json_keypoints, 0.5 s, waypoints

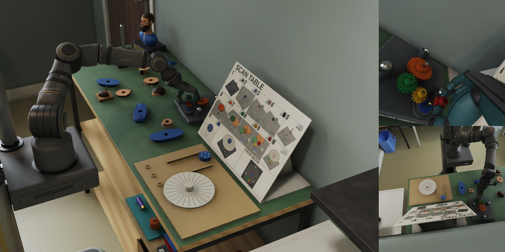R 590 76 62, 1 -2 -100, 87 -50 1, 6, tips 15 26 90, 15 51 91, 5 38 53. Base. Camera -102 -1350 1037, 36 75 -56, 90 -44 0
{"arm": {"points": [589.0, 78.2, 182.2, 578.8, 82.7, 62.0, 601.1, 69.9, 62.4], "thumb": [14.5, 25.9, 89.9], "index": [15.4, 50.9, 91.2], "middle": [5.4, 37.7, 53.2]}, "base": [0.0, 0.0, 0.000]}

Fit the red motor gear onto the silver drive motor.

{"arm": {"points": [590.5, 84.6, 178.8, 584.0, 87.9, 58.6, 601.4, 78.0, 59.1], "thumb": [15.5, 30.5, 88.2], "index": [16.2, 45.8, 88.7], "middle": [5.5, 37.2, 53.5]}, "base": [0.0, -0.1, 0.000]}
